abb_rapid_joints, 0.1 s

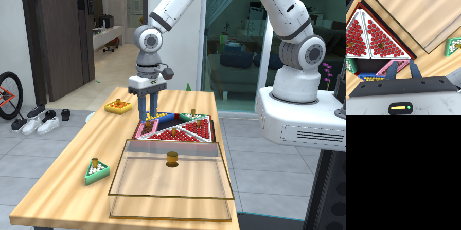R joints -27 35 107 -1 39 61, 522 235 116, 0 -1 -100, 54 84 -1, 33. Torso joints 507. Camera 313 1089 460, 14 -92 -36, -99 -17 3
MoveAbsJ [-27.1,34.7,106.6,-0.6,39.0,60.5], vmax, fine, tool0;
g_MoveTo 32.8;
Set_torso [506.6];

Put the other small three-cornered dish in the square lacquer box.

MoveAbsJ [-30.1,39.7,97.5,-0.3,42.6,66.2], vmax, fine, tool0;
